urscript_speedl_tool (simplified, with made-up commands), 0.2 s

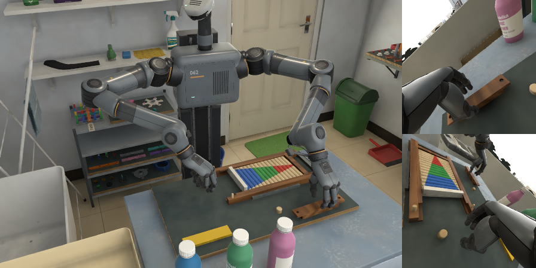R -8 801 966, 0 100 0, 89 0 -46, 29, tips 17 24 123, 26 70 125, 6 70 125, -13 40 67. L 383 800 882, 0 100 0, -38 0 92, 40, tips 16 -19 123, 26 -75 124, 6 -75 125, -13 -41 66. Base. Camera 1748, -1 52 86, 100 2 0

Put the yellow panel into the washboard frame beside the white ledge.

right: speedl(in_tool([-0.199, 0.122, 0.001, 0.02, 0.03, 0.84]), a=5)
right: rq_move(178)
right: set_thumb([0.000, 0.000, 0.000])
right: set_index([0.000, 0.000, 0.000])
right: set_middle([0.000, 0.000, 0.000])
right: set_ring([0.000, 0.000, 0.000])
left: speedl(in_tool([0.000, 0.000, 0.000, 0.00, 0.00, 0.00]), a=5)
left: rq_move(149)
left: set_thumb([0.000, 0.000, 0.000])
left: set_index([0.000, 0.000, 0.000])
left: set_middle([0.000, 0.000, 0.000])
left: set_ring([0.000, 0.000, 0.000])
set_base([0.000, 0.000, 0.00])
